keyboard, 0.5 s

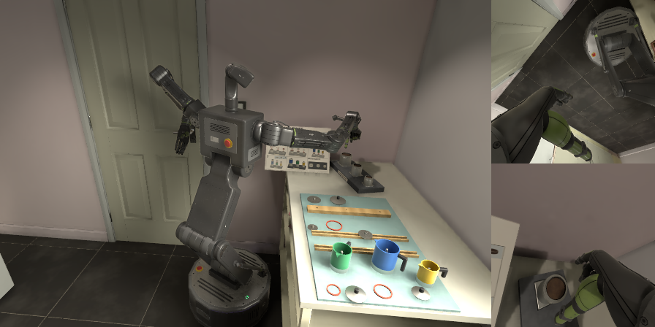R 645 619 1645, 0 100 0, 57 0 82, 72, tips 15 -12 123, 15 105 123, 6 43 78, -10 40 66, -21 39 60. L -371 623 1579, -20 30 -93, 9 -94 -32, 96, tips 15 12 123, 21 -106 124, 4 -106 125, -13 -107 122, -28 -104 102. Base. Camera 785, 1 42 91, 100 -2 0

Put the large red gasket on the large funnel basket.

R> a10 r3 s15 q4 x23 thumb 1 14 1 index 0 -19 -4
